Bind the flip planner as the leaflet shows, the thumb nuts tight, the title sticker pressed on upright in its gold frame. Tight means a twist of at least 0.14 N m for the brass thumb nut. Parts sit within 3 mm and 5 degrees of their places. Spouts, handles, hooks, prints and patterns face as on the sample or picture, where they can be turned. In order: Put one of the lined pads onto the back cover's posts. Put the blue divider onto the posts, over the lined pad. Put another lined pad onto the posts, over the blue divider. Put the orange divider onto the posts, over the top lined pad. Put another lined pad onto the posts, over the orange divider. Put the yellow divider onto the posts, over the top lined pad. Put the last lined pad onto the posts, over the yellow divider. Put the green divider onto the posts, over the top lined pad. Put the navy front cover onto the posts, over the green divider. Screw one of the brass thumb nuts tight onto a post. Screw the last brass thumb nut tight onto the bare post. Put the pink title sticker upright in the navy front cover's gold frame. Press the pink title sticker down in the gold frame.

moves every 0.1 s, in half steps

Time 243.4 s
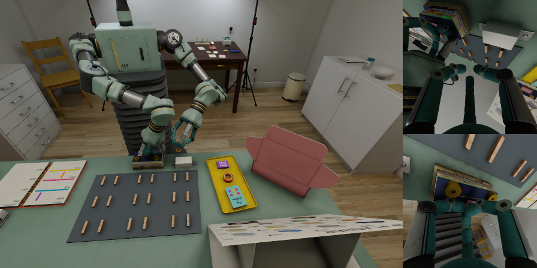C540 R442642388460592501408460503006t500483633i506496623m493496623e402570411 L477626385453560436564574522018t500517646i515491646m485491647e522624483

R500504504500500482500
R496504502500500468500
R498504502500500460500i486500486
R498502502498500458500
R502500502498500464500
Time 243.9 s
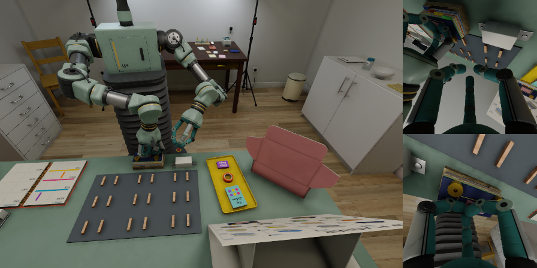C540 R443644388485599500401485503006t500483633i507496622m493496623e387570404 L477626385453560436564574522018t500517646i515491646m485491647e522624483

R504494502500500472500m514499486
R506488502500500478500
R500476502500500484500i486500486
R494466502500504490500
R490466502500528494500m514500486
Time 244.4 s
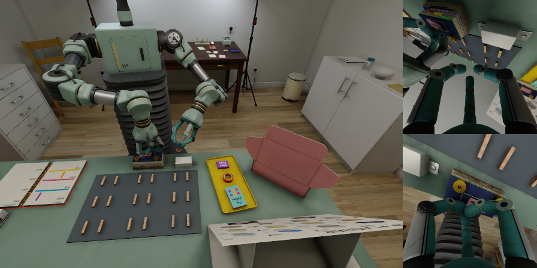C540 R444640388499600500400499505006t500483633i507496621m493496622e377571401 L478626385453560436564574522018t500517646i515491646m485491647e522624483

R490472502500556496500
R490482502500584498500
R488488500500598500500
R488494500500604500500
R486496502500606500500e502468500 Le498500494
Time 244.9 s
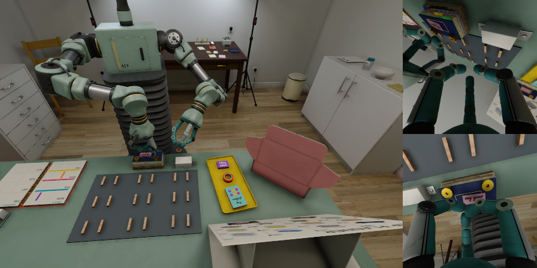C540 R442637388500600500426500567006t500483633i507496621m493496621e374564400 L478626385453560436564574522018t500517646i515491646m485491647e522624483

R486496502500606502500e504464502
R486496502500606502500 Le498500496
R488498502500606502500
R488496500498606502500
R486502500498606504500
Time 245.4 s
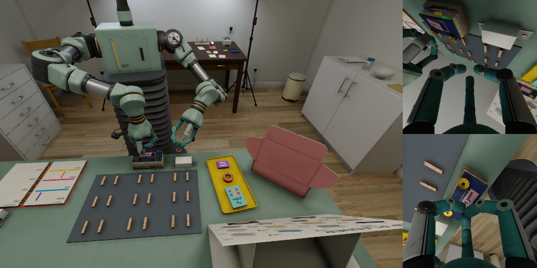C540 R440637388499600500501500600006t500483633i507496621m493496621e375555401 L478626385453560436564574522018t500517646i515491646m485491647e522623483

R484502500498606504500
R486500500496606504500
R484500500496606506500
R484500500496606506500e524470510
R484500498494606506500e524474510
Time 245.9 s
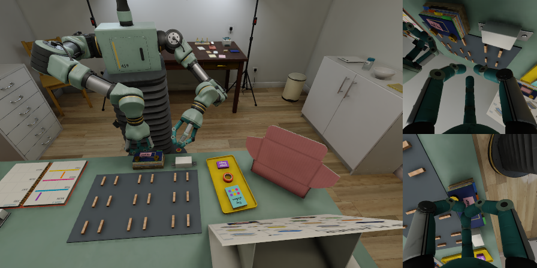C540 R437638387494600500575504566006t500483633i507496621m493496621e378549402 L478626385453560436564574522018t500517646i515491646m485491647e522624483

R486500498492604506500e518484508
R486502500492600506500e510502502
R486502500492582506500e502510500
R488502500494560504500
R492500500496534502500
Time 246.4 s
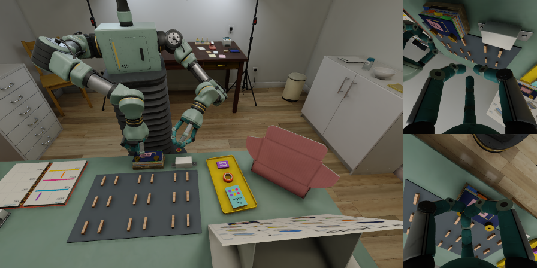C540 R434639387490599500599510507006t500483633i507496621m493496621e380547403 L478626385453560436564574522018t500517646i515491646m485491647e522624483

hold
hold
hold
R502508504500502500500
R508520504500506500500
R510528504500508500500
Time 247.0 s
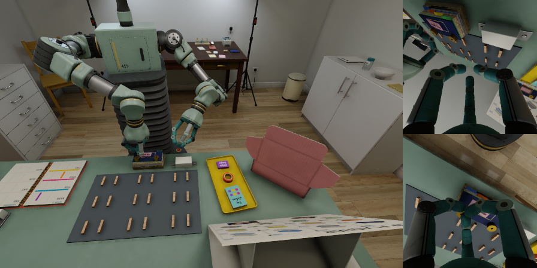C540 R435641387489599500599511502006t500483633i507496621m493496621e381548403 L478626385453560436564574522018t500517646i515491646m485491647e522624483

R508528502500508500500
R504522502
R500516502e502532496
R498510502500500498500e494530494
R498508502e492530494
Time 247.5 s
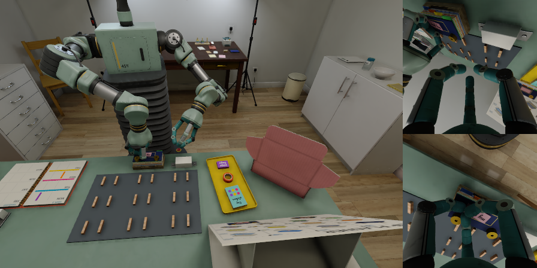C540 R436646387489599500599511498006t500483632i507496621m493496621e382553403 L478626385453560436564574522018t500517646i515491646m485491647e522624483

R500508502
R504506502500500496500
R506506502500500494500
R508506502
R508506502500500494500
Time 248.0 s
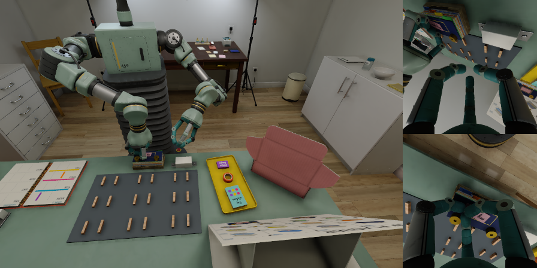C540 R437646387492600500600508498007t500482631i507496621m493496621e381554402 L477626385453560436564574522018t500517646i515491646m485491647e522624483

R508506502
R510506502500500494500
R510506502502500494500
R512506502502500494500
R512508502500500494500
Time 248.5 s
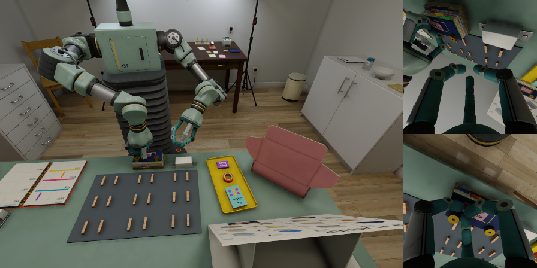C540 R438646387495600500600505498009t500479632i507496621m493496621e380555402 L477626385453560436564573522018t500517646i515491646m485491647e522624483

hold
R510508504
hold
hold
R508508504502500492500
R506506504502498488500
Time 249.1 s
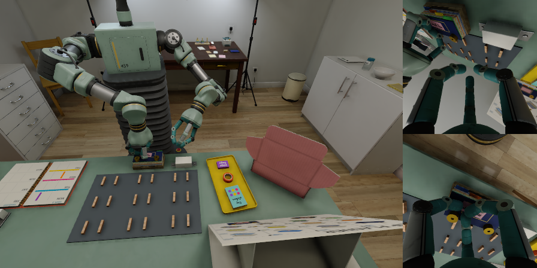C540 R439645387497600500600503498010t500477633i507496621m493496621e380555402 L477626385453560436564573522018t500517646i515491646m485491647e522624483

R506506504502498484500
R506506504500500484500
R506504504500500484500
R506504504500500484500
R506504504500500482500
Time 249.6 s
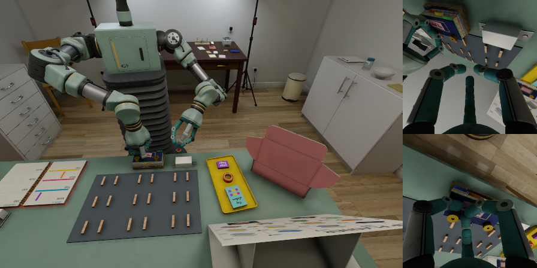C540 R438645387507600499600493498010t500477633i507496621m493496621e373555400 L477626385453560436564573522018t500517646i515491646m485491647e522624483

R506504504500500482500
R506504504502500484500
R506504504502500484500
R506504504500500484500
R506502504500500482500
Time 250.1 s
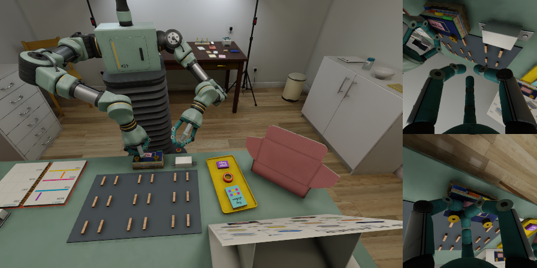C540 R438644387518598499598482498010t500478633i507496621m493496621e366556399 L477626385453560436564573522018t500517646i515491646m485491647e522624483

R506502504500498484500
R506502504500498484500
R506502504500500484500
R506502504500500482500
R508502504500500482500
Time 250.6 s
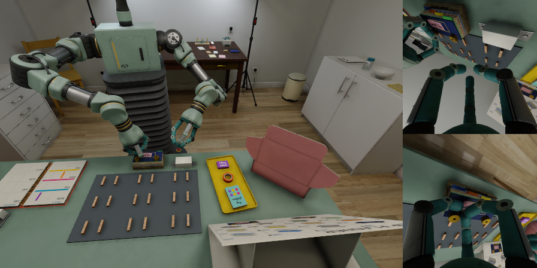C540 R438644387528596499596472498009t500479633i507496621m493496621e359558399 L477626385453560436564573522018t500517646i515491646m485491647e522624483

R508502504500500484500
hold
hold
hold
R510504504500498496500
R510506502502496496500
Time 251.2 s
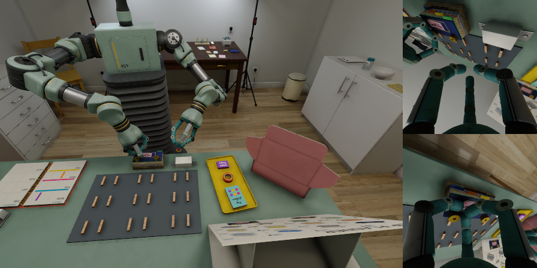C540 R438643387533594499594467498009t500479633i507496621m493496621e355560399 L477626385453560436564573522018t500517646i515491646m485491647e522624483

R512506502
R512508502500496496500
R514508502500496496500
R514510502500494496500
hold
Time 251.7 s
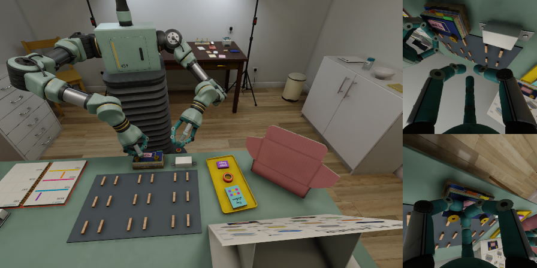C540 R438643387533594501594467501009t500479633i507496621m493496621e356560399 L477626385453560436564573522018t500517646i515491646m485491647e522624483

R514512500500494496500
R516512500
hold
R516512500500496496500
hold
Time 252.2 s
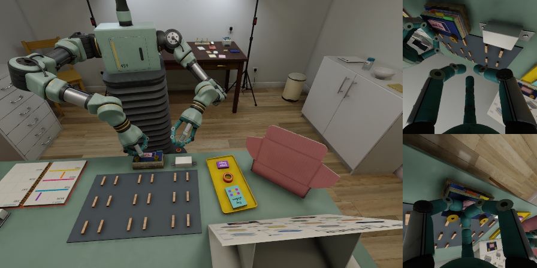C540 R439643387532595501595468502010t500478633i507496621m493496621e357561399 L477626385453560436564573522018t500517646i515491646m485491647e522624482

hold
hold
R516512500
R516512500500496494500
R508510504
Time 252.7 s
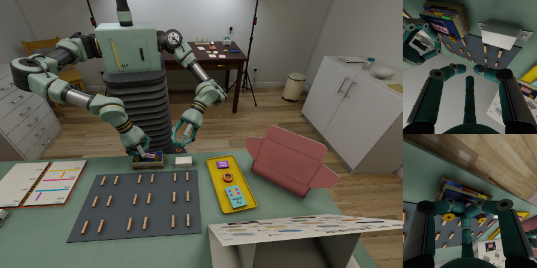C540 R441643386532595501595468504006t500483631i507496621m493496621e358561399 L478626385453560436564574522018t500517646i515491646m485491647e522624483

R504510506
R504508506
R504508506500496494500
hold
hold
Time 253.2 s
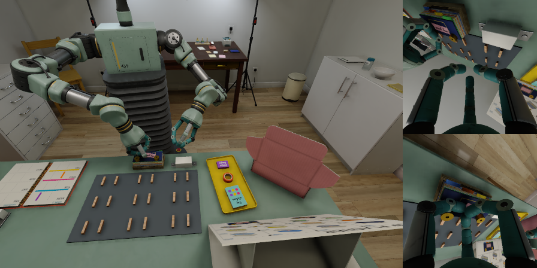C540 R441643386533594501594467505006t500484631i507496621m493496621e358562399 L477626385453560436564574522018t500517646i515491646m485491647e522624483

hold
R502508504502498496500
R500506504502496494500
R498504504502496492500
R496502504502496490500
R496500504502496490500
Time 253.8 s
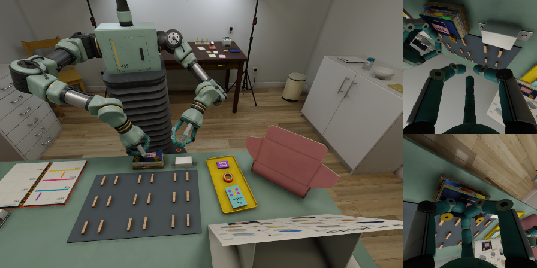C540 R441643386536593503593464507006t500484632i507496621m493496621e356563399 L478626385453560436564574522018t500517646i515491646m485491647e522624483

R496500504500494492500
R496498504500494492500
R496498502500494492500
R494496502502496492500
R494496502500496494500
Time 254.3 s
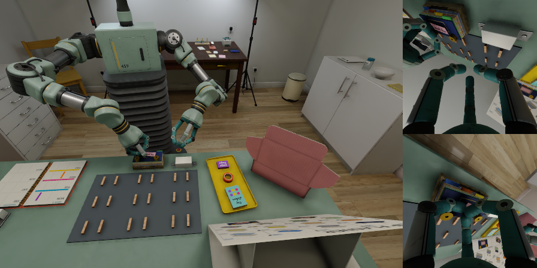C540 R441642387540591505591460510006t500484632i507496621m493496621e353565399 L478626385453560436564574522018t500517646i515491646m485491647e522624483

R494494502500496494500
R496494502500496494500
R496494502
R498494502500498496500
R498496502
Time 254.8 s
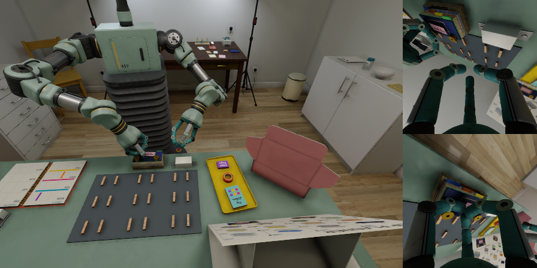C540 R441642387543590506589456512006t500483633i507496621m493496621e350566399 L478626385453560436564574522018t500517646i515491646m485491647e522624483

hold
hold
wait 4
R496496502500496500500
R492496502500490500500
R490498502500488500500
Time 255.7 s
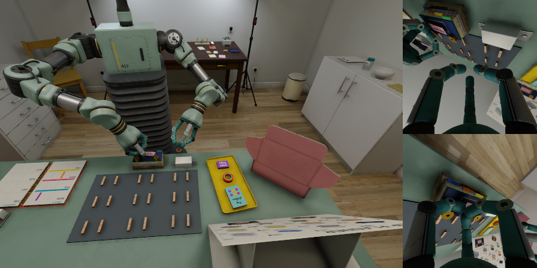C540 R440642387543590507589456515006t500483633i507496621m493496621e350566399 L478626385453560436564574522018t500517646i515491646m485491647e522624483

R490498502500488500500
R494498502500492500500
hold
hold
hold
R500500504498500508500e522490498
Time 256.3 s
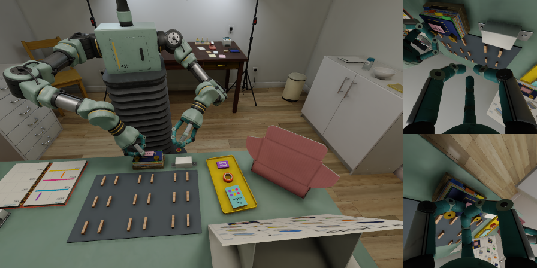C540 R439642387543590510588456520006t500483633i507496621m493496621e349567399 L478626385453560436564574522018t500517646i515491646m485491647e522624483

R500502504496500514500e538478496
R502502502494498520500
R502502502494498522500
R502500502494498522500
R502502502496500522500
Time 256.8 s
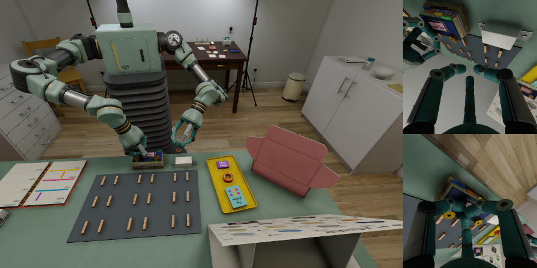C540 R440643387530595507593470522006t500483633i507496621m493496621e358562399 L478626385453560436564574522018t500517646i515491646m485491647e523624482

R502504502496500522500
R502504502496500520500
R500502504496498514500
R498498502
hold
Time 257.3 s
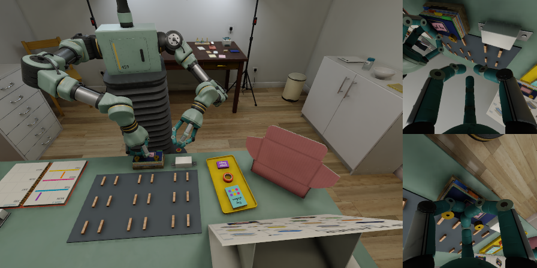C540 R440644387517599504596483523006t500483633i507496621m493496621e366559399 L478626385453560436564574522018t500517646i515491646m485491647e522624482

hold
hold
hold
hold
hold
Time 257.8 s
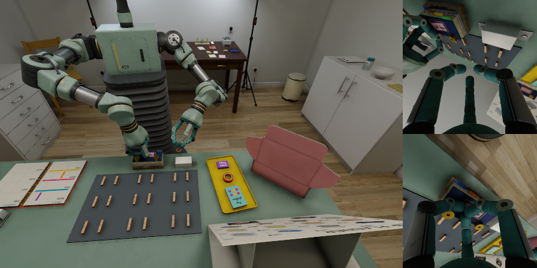C540 R440644387517599504596483523006t500483633i507496621m493496621e366559399 L478626385453560436564574522018t500517646i515491646m485491647e522624482

hold
hold
R494498502
R492498502498500502500
R490498502498500504500
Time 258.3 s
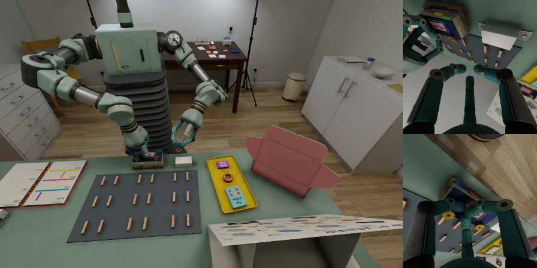C540 R439644387516599504596483523006t500483633i507496621m493496621e366558399 L478626385453560436564574522018t500517646i515491646m485491647e522624482

R490494500498500506500
R490488500498500508500
R492480500498500508500
R494474502498500508500
R494474502498500506500
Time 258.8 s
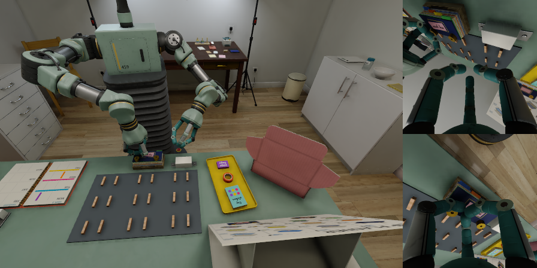C540 R438642387511599503597489524006t500483633i507496621m493496621e368555400 L478626385453560436564574522018t500517646i515491646m485491647e522624482

R496482504
R496490502500500502500
hold
hold
hold
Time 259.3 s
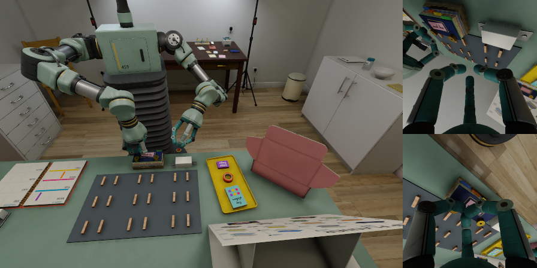C540 R437640387509600502597491524006t500483633i507496621m493496621e369553400 L478626385453560436564574522018t500517646i515491646m485491647e522624482

R496488506496494496500
R494476510492486490500
R490458516484472482500
R488450518478460476500
R488450518470452472500
